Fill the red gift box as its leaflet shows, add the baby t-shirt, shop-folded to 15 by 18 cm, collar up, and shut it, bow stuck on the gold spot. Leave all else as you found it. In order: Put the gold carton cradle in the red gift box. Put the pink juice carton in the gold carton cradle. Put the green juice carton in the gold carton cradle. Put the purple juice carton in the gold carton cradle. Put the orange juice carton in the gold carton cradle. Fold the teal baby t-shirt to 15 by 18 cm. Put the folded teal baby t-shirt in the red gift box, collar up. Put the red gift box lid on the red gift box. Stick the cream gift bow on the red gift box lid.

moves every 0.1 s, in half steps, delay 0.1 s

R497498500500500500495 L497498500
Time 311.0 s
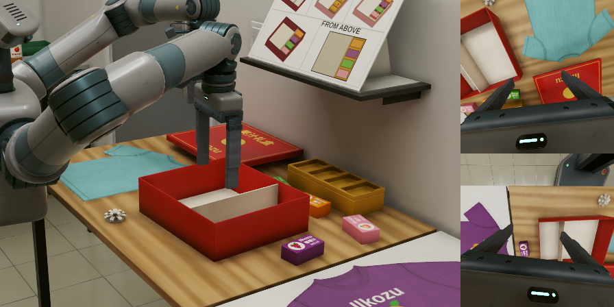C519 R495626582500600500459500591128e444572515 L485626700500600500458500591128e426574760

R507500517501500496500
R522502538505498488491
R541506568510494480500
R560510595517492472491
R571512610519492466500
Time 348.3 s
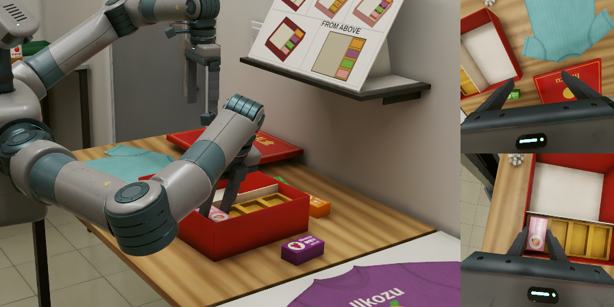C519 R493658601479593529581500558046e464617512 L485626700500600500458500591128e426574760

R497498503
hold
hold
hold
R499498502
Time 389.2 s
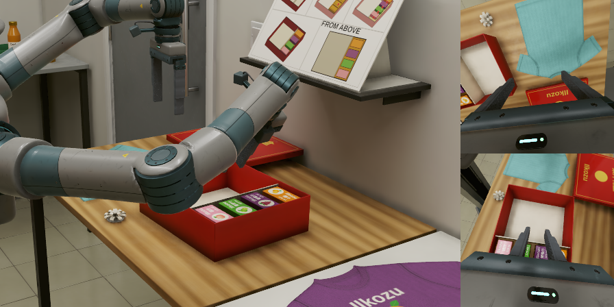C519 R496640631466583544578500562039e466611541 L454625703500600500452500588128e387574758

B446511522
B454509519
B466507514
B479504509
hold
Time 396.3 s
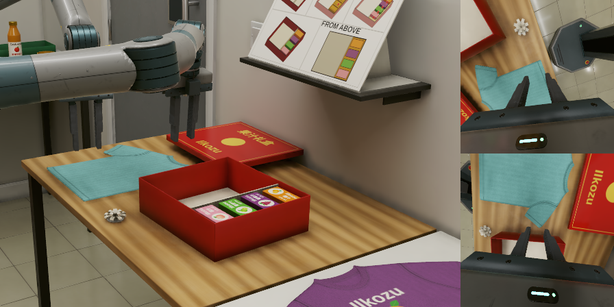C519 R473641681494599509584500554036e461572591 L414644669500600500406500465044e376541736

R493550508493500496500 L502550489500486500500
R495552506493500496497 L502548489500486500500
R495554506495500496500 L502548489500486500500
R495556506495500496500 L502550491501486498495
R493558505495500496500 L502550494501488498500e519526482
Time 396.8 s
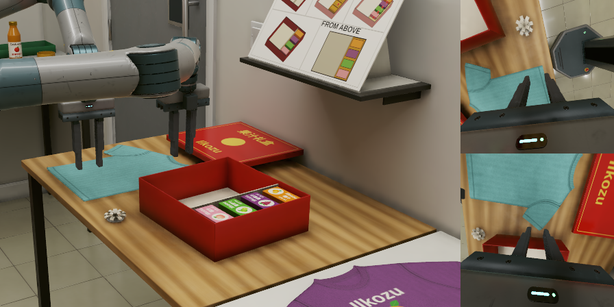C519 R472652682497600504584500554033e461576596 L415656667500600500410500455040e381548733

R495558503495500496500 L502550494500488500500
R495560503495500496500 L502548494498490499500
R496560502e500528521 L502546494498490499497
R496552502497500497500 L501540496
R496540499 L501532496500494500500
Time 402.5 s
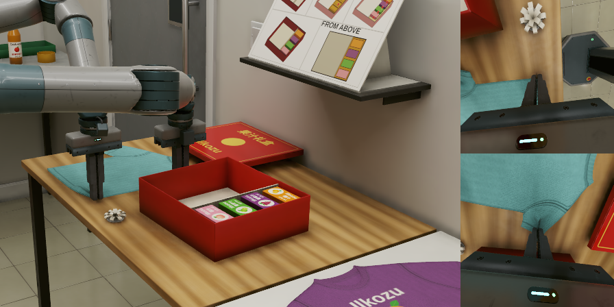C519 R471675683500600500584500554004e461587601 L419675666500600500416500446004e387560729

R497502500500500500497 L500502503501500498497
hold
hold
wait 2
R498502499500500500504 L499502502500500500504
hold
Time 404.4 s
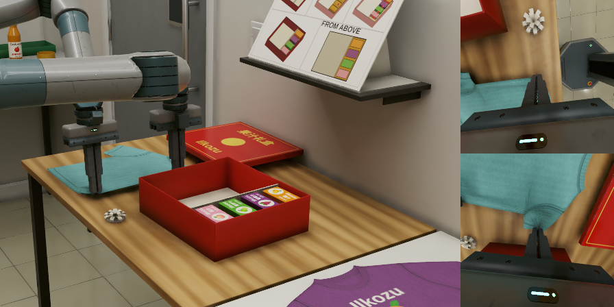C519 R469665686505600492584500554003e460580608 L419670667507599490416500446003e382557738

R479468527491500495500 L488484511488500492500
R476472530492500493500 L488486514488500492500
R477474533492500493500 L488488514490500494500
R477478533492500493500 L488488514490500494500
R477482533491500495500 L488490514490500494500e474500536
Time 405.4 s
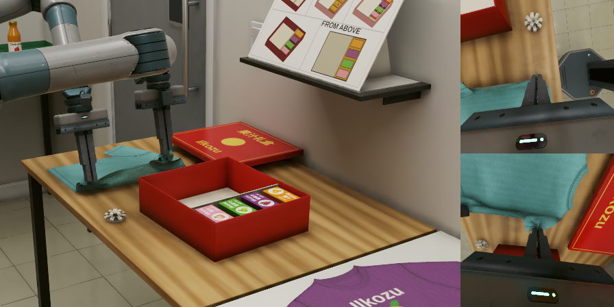C519 R460657701513597480584500554003e453574630 L415666673516596475416500446003e371556754

R475498534494500495500 L487500515490500494500
R474502536493500496500 L488500514491500495500
R474504536493500496500 L487500515491500495500
R475504534493500496500 L488498514491500495500
R475506534492500493500 L488500514490500494500
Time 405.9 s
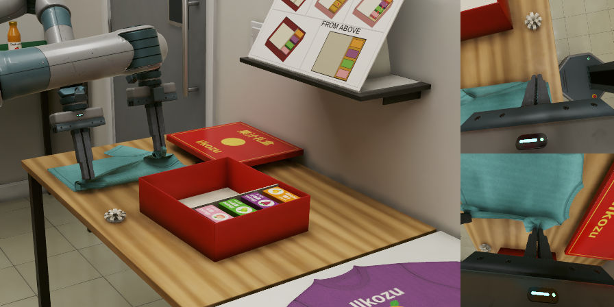C519 R456657708515596475584500554003e449574640 L413666676520593469416500446003e366559760

R477508533492500493500 L488500514490500494500
R475510531492500493500 L488502514490500494500
R477512533494500495500 L489504512490500494500
R478516531494498495500 L489506512490500494500
R479520530494498495500 L491508511490500494500
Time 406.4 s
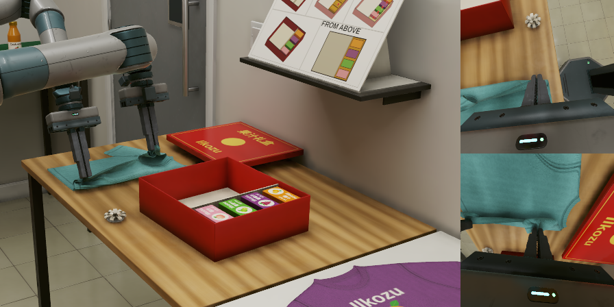C519 R451660716520593470584500554003e440577653 L410667680525589461416500446003e358565770

R480522525492500493500 L489508509490500494500e472524529
R482526524492500493500 L491508508490500494500
R484528521492500493500 L491510508490500494500
R486532519491500495500 L492512506490498494500
R487532515491500495500 L492512506490500494500
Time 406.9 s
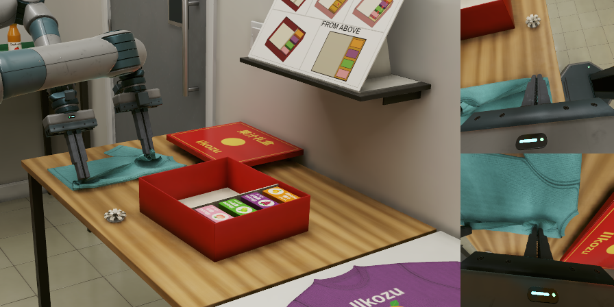C519 R447666722523590464584500554003e432583663 L409669682529584455416500446003e352571776

R491530511494500495500 L495512503490500494500
R492524506495498496500 L496508502491500495500
R496514502
R498504499498500499500
hold
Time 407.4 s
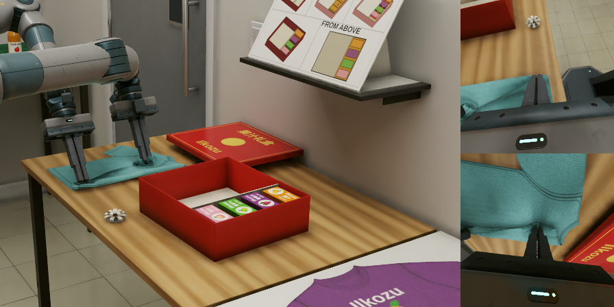C519 R445671724526588461584500554003e428587668 L408671683532581450416500446003e348576780

hold
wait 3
R500500497 L500500494
R501500496
L500502494
hold
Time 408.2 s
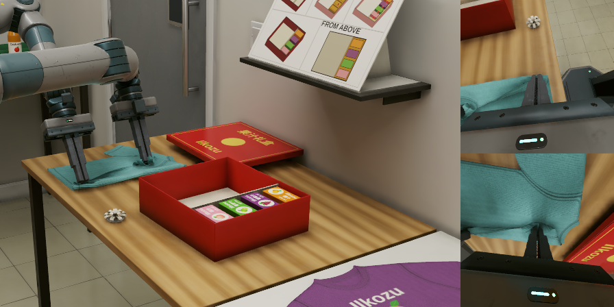C519 R446671724526588460584500554003e427587668 L408671683532581450416500446003e348576780

hold
hold
R501492493 L500494494498500499500
R504484490498500499500 L501490493
R506474487497500497500 L502484491495500496500
R507470483495500496500 L505480488494500495500
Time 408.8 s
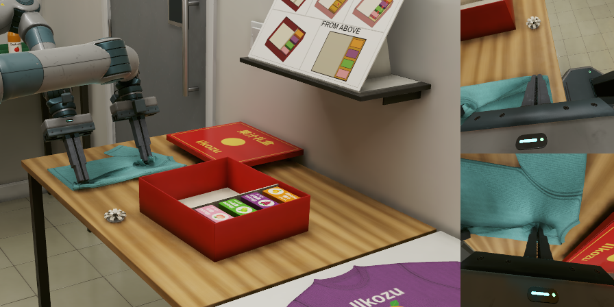C519 R446671723526588460584500554003e428587668 L408671683532580450416500446003e348576780

R509468481495500496500 L503480487492500493500
R509470478493500496500 L505482486491500495500
R511472478491500495500 L505484486491500495500
R514474475491500495500 L505486486491500495500e497506500
R517476472490500494500 L506488484490500494500
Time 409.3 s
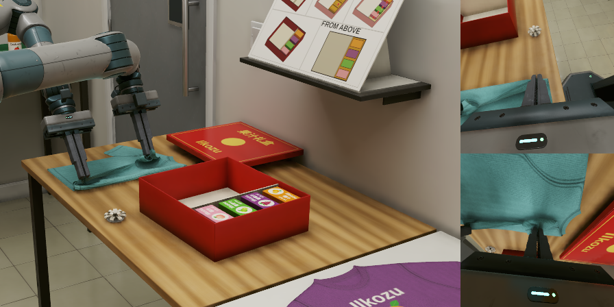C519 R448664719529585456584500554003e429583667 L410667681535576445416500446003e345578782

R516478469488500492500 L505490483488500492500
R515482471487500491500 L505492483488500492500
R510488477487500491500 L503494487490500494500
R506496484488500492500 L501498490
R502502491490500494500 L501502493495500496500
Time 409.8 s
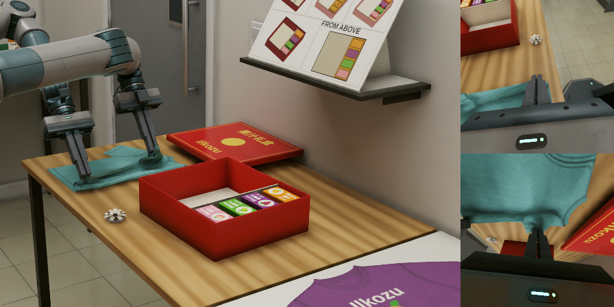C519 R452661714534579449584500554003e428582667 L411665678539569439416500446003e343583783

R498510499491500495500 L498506496497500497500
R495518503494500495500 L497510497497500497500
R491528511495500496500 L494512500
R488534514497500497500 L492516503498500499500
R487534515 L493514505
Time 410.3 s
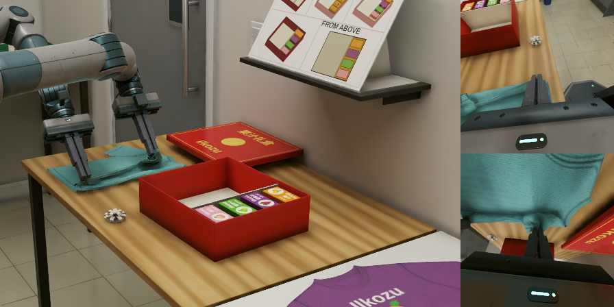C519 R451664715536575444584500554003e422588672 L411667678540567438416500446003e341587784

R488528514 L493512505
R492516509
L497504497500500500500
hold
hold
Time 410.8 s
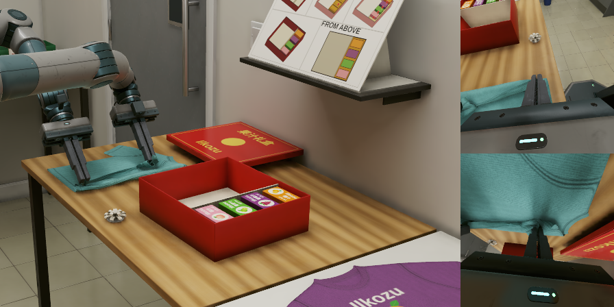C519 R449669718536574444584500554003e419591675 L410669679540567437416500446003e339589785

hold
L498498499
hold
hold
R498498496
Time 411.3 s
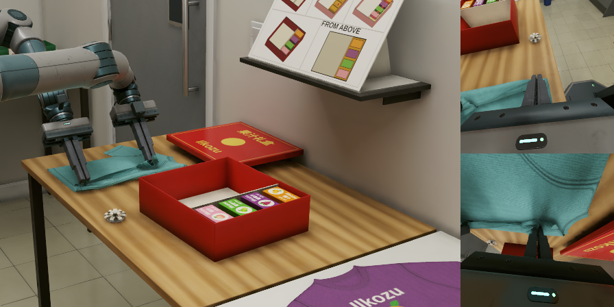C519 R449669718536574444584500554003e419591675 L410669680540567437416500446003e339589785

R498496496 L498500496
R501488493
R504478490503500503500
R509468487506500502500
R510462482507500504500
R513460479
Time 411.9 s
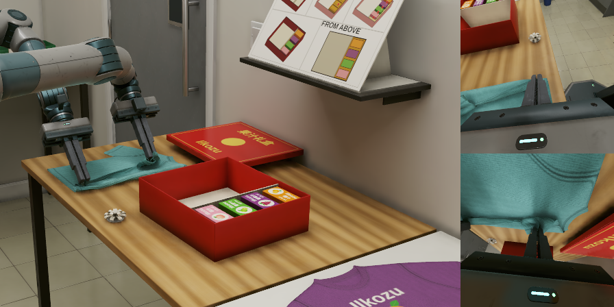C519 R451665716536576446584499554003e423587672 L410669679540567437416500446003e339589785

R513462479505500504500
R514466478506500505500
R517466475506500505500
R522468469509502505500
R525468466509502505500
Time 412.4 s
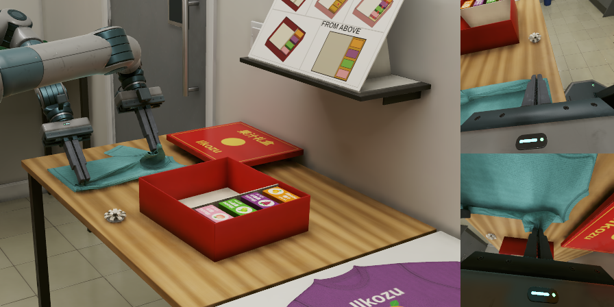C519 R454658712534579449584500554003e429581666 L410669679540567437416500446003e339589785

R527472463509500505500
R523476464506500505500
R517482475
R508492488
R498504506497500497500
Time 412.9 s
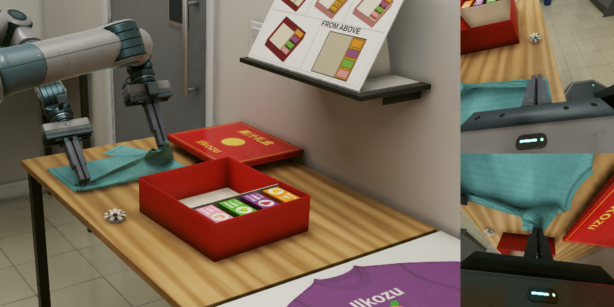C519 R459653706530583452584500554003e438574656 L410669679540567438416500446003e339589785

R490514518492500493500
R483524528488500492500
R484528531488500492500
R485530529491498492500
R486528525492498493500
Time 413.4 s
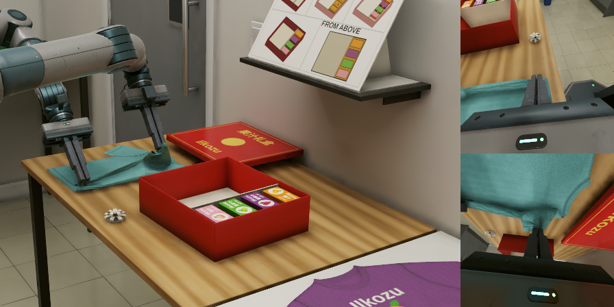C519 R456658712534577446584500554003e429581666 L410669680540567437416500446003e339589785

R487528521495498493500
R486530519494500495500
R484532518
R485532517495500496500
R489528512
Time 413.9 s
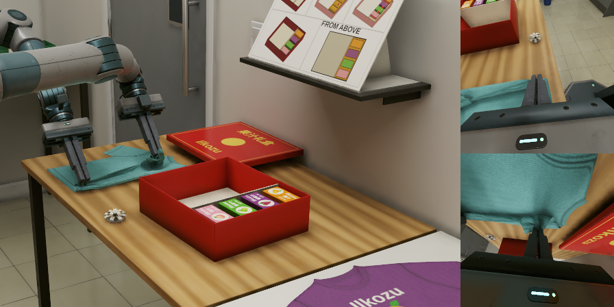C519 R454665716536574443584500554003e422588673 L410669679540567438416500446003e339589785

R491520508
hold
hold
hold
R498500496500500500510 L498498496500500500511
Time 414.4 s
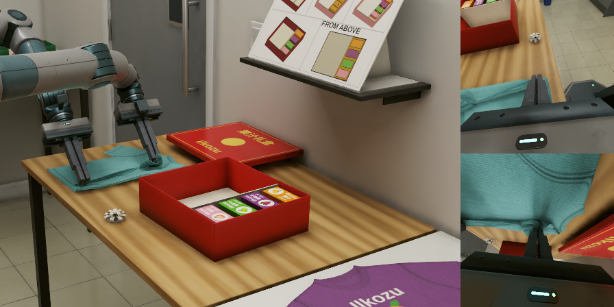C519 R452668718537573443584500554004e418592676 L410669679540567438416500446003e339589785

hold
R498498496500500500514 L498498496500500500514
hold
hold
R496486502502500501500 L495488503
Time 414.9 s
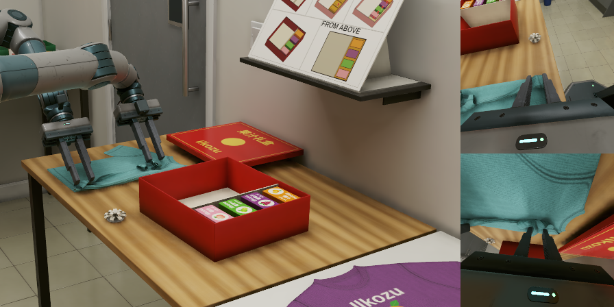C519 R452668718537573443584500554028e417592676 L410669679540567437416500446029e339589785

R491472511505500504504 L488472511500500500503e493456502
R483454520510500506500 L480452523
R479440524516500509500 L474442533
R484438518521500513500 L473442543e462404510
R491442511524500515500 L474452551502500501500e453420512
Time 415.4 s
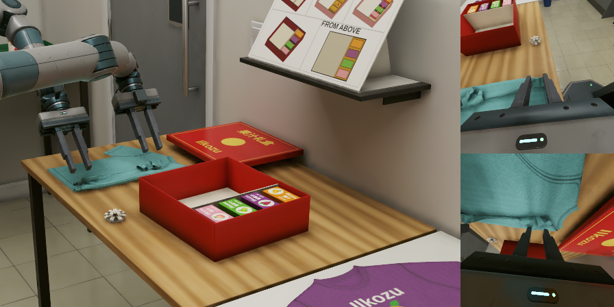C519 R450661722534578447584500554032e418587675 L407661684541567437416500446032e336580787

R497448503527500518500 L475464558505500504500e442450518
R500452500531500519500 L476472564507500504500e428486525
R503454497534500522500 L475476568509500505500e425502525
R501460496536500523500 L474480573510502506500e426510523
R501466493536500523500 L477482575510502506500
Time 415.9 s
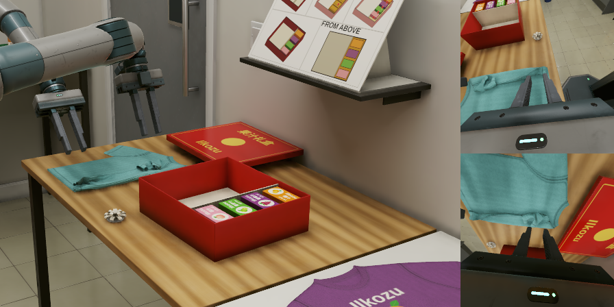C519 R450649723521593468584499554032e434573660 L401654700539571441416501446032e318570792

R502474491534500522500 L479484575510500506500
R499484486533500523500 L481488574508500507500
R493490481531500522500 L482488575508500507500
R484492470531500522500 L484490576506500505500
R478492459533500521500 L486488573507500504500
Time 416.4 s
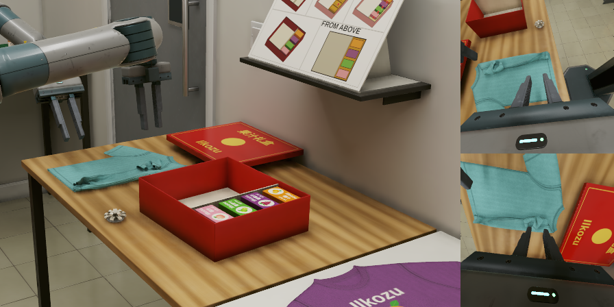C519 R449646721507599490584500555032e445571645 L397651715536575444416500446032e307571795

R470492447533500521500 L488490574507500504500
R465494440531502522500 L489490573e466504502
R465496446528500519500e540524388 L491494564506500502500
R471498454522500517500e528522410 L492496552
R481496470515500510500 L495498533
